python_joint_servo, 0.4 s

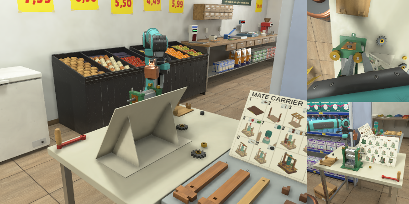R joints 21 3 88 0 88 29, 650 -227 1035, 0 0 -100, 76 65 0, 25. Base. Camera 1889 -863 1401, -85 42 -31, 44 90 0
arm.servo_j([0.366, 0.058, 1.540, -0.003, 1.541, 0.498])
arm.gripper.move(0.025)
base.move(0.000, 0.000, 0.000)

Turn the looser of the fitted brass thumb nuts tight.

arm.servo_j([0.367, 0.055, 1.545, 0.003, 1.533, 1.560])
arm.gripper.move(0.000)
